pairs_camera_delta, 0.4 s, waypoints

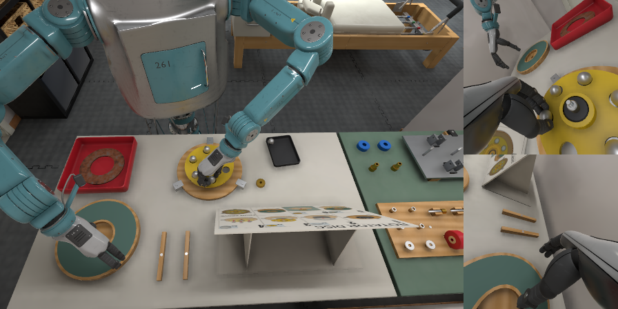R -325 236 609, -12 50 86, 79 57 -23, 89, tips 15 -5 124, 21 99 126, 4 99 125. L -66 76 765, -3 56 83, 80 -48 36, 18, tips 15 -30 124, 24 -62 125, 7 -63 125. Base. Camera 736, 3 -56 -83

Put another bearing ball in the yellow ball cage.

R: position x=+0 y=+0 z=+1 thumb thumb_x=+0 thumb_y=+0 thumb_z=+0 middle middle_x=+0 middle_y=+0 middle_z=+1 | L: position x=-10 y=+1 z=+0 rotation rx=-0.4 ry=+4.8 rz=+7.2 grip=-15 thumb thumb_x=+0 thumb_y=-10 thumb_z=-2 index index_x=-1 index_y=+4 index_z=-1 middle middle_x=+0 middle_y=+5 middle_z=-2 | base forward=+0 left=+0 turn_left=+0.0
